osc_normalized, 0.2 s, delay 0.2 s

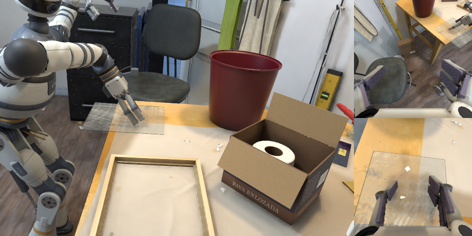R 432 -213 23, 57 -4 -82, 6 -99 9, 73. L 259 258 270, 62 -28 -73, -54 -83 -14, 120. Camera 484 -1117 465, 8 89 -44, 99 -5 9

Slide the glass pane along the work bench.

[-0.004, -0.005, 0.092, 0.000, 0.000, 0.000, -0.21, 0.000, 0.000, 0.000, 0.000, 0.000, 0.000, -1.00]
